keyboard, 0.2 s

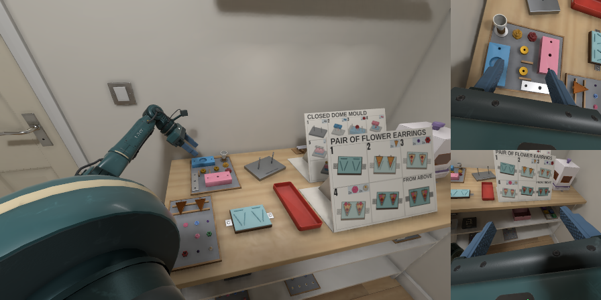R 433 158 -134, 15 34 93, 92 -38 -1, 110. L -132 352 600, 67 74 6, 15 -5 -99, 72. Base. Head 44 31. Camera 1285, 0 51 86, 100 0 0

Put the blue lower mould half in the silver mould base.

L> a21 f22 w30 i1 q2 j3
